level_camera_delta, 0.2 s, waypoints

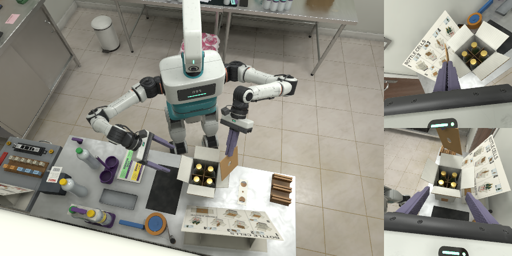R -125 965 376, 70 70 -10, -14 0 -99, 101. L 139 930 384, -17 74 -65, -72 35 60, 2. Base. Camera 1315, -2 88 48, 100 2 0

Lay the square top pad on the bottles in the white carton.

R500500500 L493500501494516495498 B500500500
